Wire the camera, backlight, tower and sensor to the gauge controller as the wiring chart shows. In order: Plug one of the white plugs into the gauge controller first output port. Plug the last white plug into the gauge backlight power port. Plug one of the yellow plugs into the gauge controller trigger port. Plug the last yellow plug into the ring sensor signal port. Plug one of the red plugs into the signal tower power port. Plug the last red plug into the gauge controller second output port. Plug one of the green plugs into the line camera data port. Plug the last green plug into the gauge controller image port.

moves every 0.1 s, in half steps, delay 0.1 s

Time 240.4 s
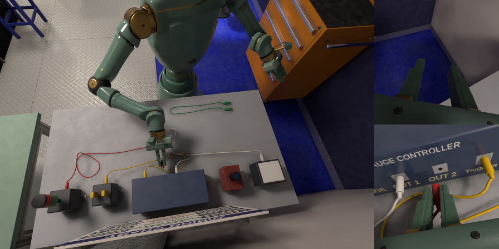C567 R480697284513557419401501484011e410662364 L627670388573557462454499411033e611678464

R497500492
R492500485
R491502481
R491502481
R494500489
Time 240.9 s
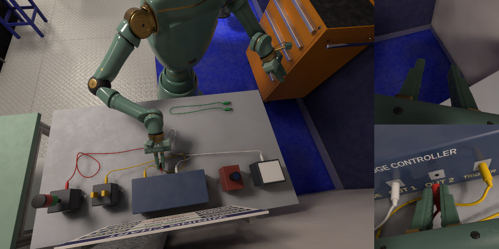C567 R479697280513557419401501484011e411662363 L627670388573557462454499411033e611678464

hold
hold
hold
R503502497
R504506493
R502506491
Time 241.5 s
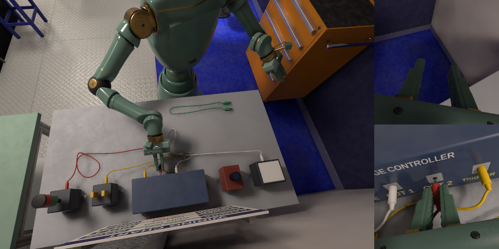C567 R479698279513557419401501484011e412662363 L627670388573557462454499411033e611678464

R501506490
R501502490
R502500489
R502500489
hold
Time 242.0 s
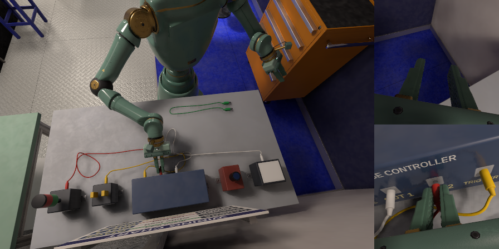C567 R479699277513558419401501485011e413663362 L627670389573557462454499411033e611678464

hold
R502500491
R504500487
R504500484
R504500481
R504500484
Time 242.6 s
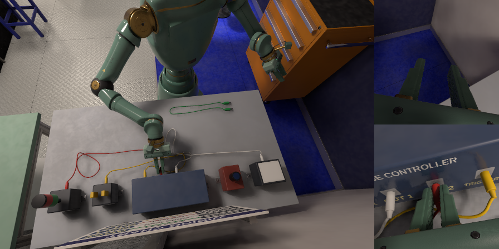C567 R479699275513558419401500485011e414663362 L627669389573557462454499411033e611678464

hold
R501500496
R500500503
R502500504
hold
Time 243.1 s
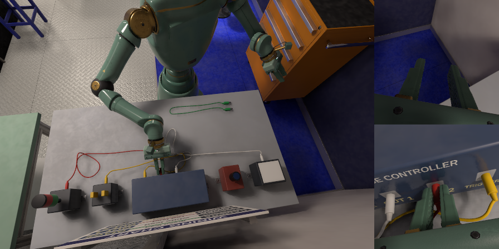C567 R479699275513557419401500485011e414663362 L627670388573557462455499411033e611678464

R502498504500500500500
hold
hold
R502498504500498500507 L497506497500504506500
R502498504500500500514 L494514492502510513500
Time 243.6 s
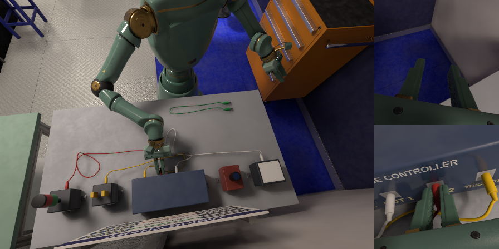C567 R479699275513557419401500485011e414663362 L627670388573557462454499411033e612678464

L491518489504514520500
R499498504501500499508 L487522485505518527500
R496488513506500500500 L480522484507516531500
R497474524510500501500 L475520485508514532500
R499458543516502504500 L470518486510510534500
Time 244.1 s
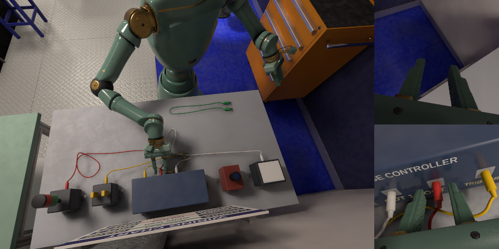C567 R479697278513559420401501485033e412661362 L623676384552573457444492418033e613677464

R508448559524502503500 L464518483513506533500
R530448568531504504500 L457518482515502531500e504476466
R551452572534504507500 L448518479517498529500e517458464
R569456572527504506500 L441516478518490528500e525442461
R579458568514504502500 L435518478519484526500e524434457
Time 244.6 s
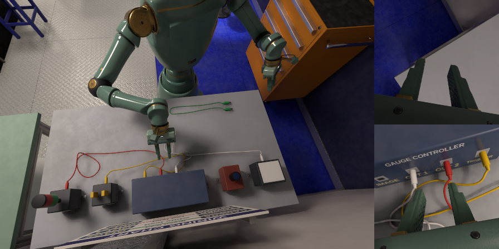C567 R486684294508577436401500488033e420659356 L612681379528590467446486417033e615668454

R580456563496506502500 L430518479519480523500e511440453
R579454559480506501500 L427520479518478522500e494456448
R577456555469506498500 L426520477516474521500e481470444
R568460547465506497500 L424522476513472518500e472480444
R549468535470504497500 L423524475513472515500e465486446
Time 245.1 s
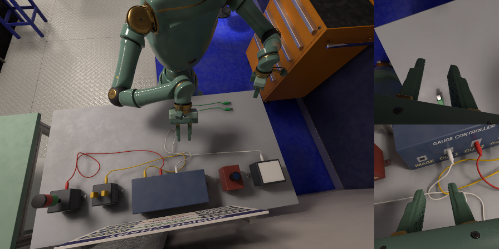C567 R507673310505568427400499493033e440664351 L593687373513598487467492406033e612657440

R532476524479502497500 L423524475512470514500e460494449
R516488512489502498500 L420526475509470514500
L421528473508470515500
L437524477506474511500
L453516483502482507500
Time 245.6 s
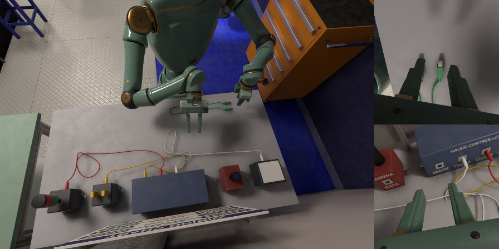C567 R514670314504557418400500495033e446667351 L572694365502600499495499400033e601657428

L474508493500490503500
hold
hold
hold
hold
hold
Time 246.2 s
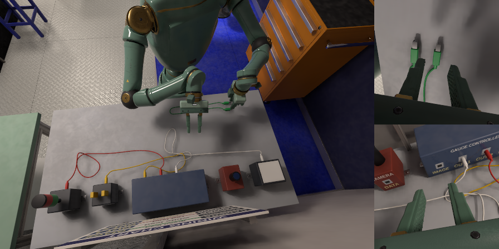C567 R513670314504557418400500495033e446667351 L567696364501600500502500400033e599657426

L501498501
hold
L501498501
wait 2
L516528504499492501500
L530556503500482503500
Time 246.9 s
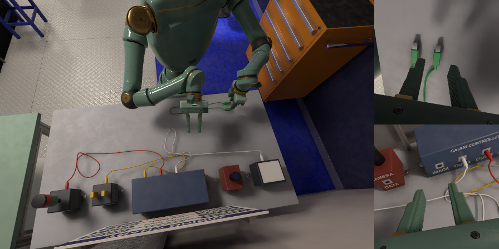C567 R513670314504557418400500495033e446667351 L569698364500600500504500400033e599659428

R501498501 L526564502501484501500e491544522
L513552501500492500500
L503538503
L499524501
L500510500
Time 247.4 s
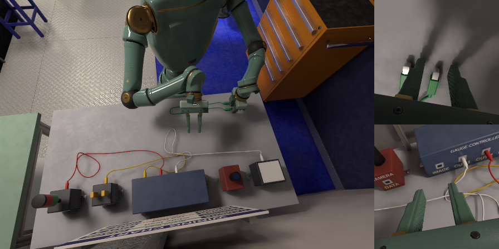C567 R514669314504558418400500495033e446667351 L573711365500600501511501401033e597667431

hold
hold
L497506500
L494510500
L494512500
hold
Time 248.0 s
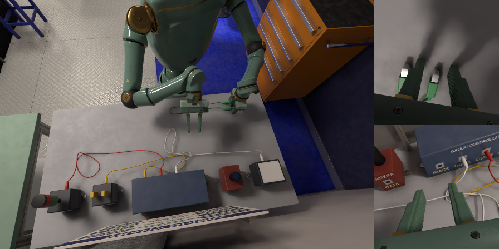C567 R514669314504557418400500495033e446667351 L573711364500600500511500401033e597667431

hold
L494504500
L494500500499500501466
L494498500
hold
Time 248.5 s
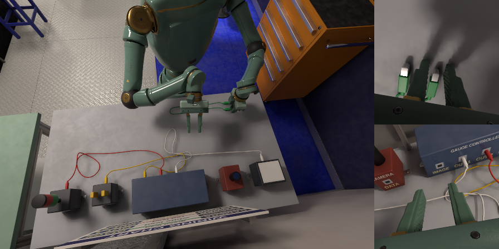C567 R513670314504558418400500495033e446667351 L572711364501600500511500401006e597667431

hold
hold
hold
R516500518501494496500 L500482500497504503500
R537500537502490489500 L501466499490510505500
R559500560505484483500 L506454497483518506500
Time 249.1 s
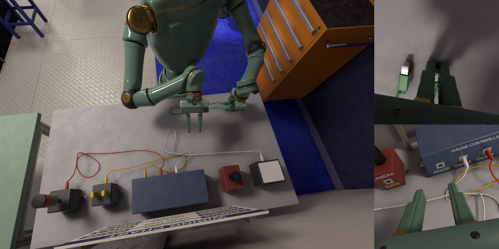C567 R516670316508558419400503492033e448668352 L572709364499600498509498400007e599666432

R575502575508480477500 L510448495479524511500
R581500580509478476500 L514452491478526512500
R581500583509478476500 L517460491475528512500
R581500583509480476500 L519468491474528511500e511522529
R583500585508480477500 L521470492474526511500e507522528
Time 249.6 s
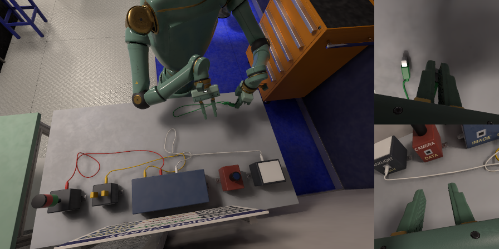C567 R537670336534559427406524476033e461673355 L575697362486597480487478403007e604668439

R581498583506480479500 L522474491476526511500e507518525
R578498583506482479500 L522472491476528511500e507514522
R578500583508484480500 L521472492476528511500
R579500576506484481500 L522472493474526511500
R581508556506480479500 L522472493474526511500
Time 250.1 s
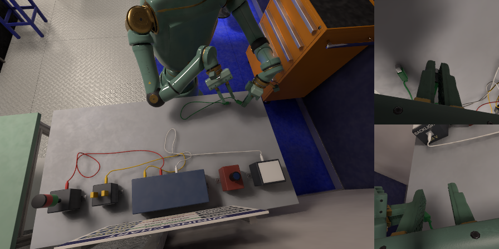C567 R559670358556555438417544464033e476676361 L581689359469588465467455417007e606672444

R580516531508478477500 L520472494476526511500
R561518508506482481500 L518472492476528511500
R538514491504488487500 L520474494476528511500
R517508491502492491500 L517476494475526512500
L511478491475526512500
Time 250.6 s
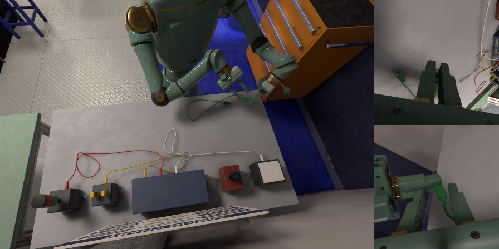C567 R575674363572547449431558456033e476672358 L587682358450575456455434440007e606673446

R499500499 L501486490475528509500
L492494488475526509500
L485504486481520509500
L482508487486514506500
L488506492493508502500
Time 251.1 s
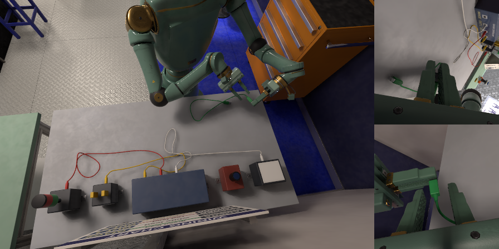C567 R575674362573547450432558455033e475672358 L586681354433560456451420465007e602674443

hold
hold
hold
R512512490
R526524481500502500500
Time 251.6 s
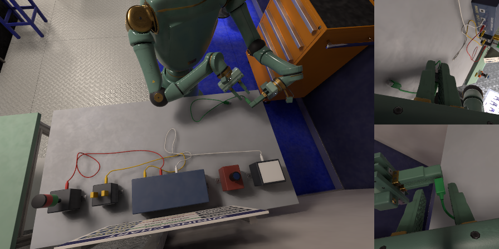C567 R576674362573547450432558455033e476672358 L585682354432559456451419468007e602674442

R529526483
R522522491
R513512495
L499498501
hold
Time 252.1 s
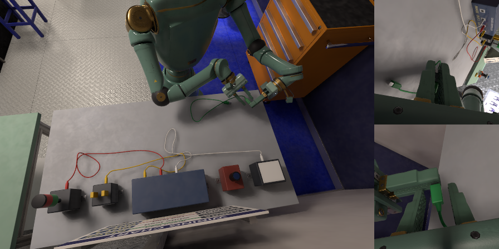C567 R581680359573547449432558456033e478672359 L585682353432559456451419468007e602674442

R499498501500500500467
hold
hold
hold
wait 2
L499500501500500500510
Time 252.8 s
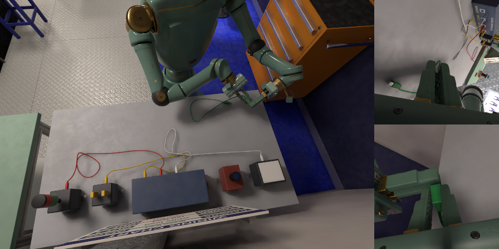C567 R581680359573547449432558456014e478672359 L585681354432559456451419468007e602674442

hold
L499498501500500500505
L500498500
L512490508500498497505
L535472521501492490500
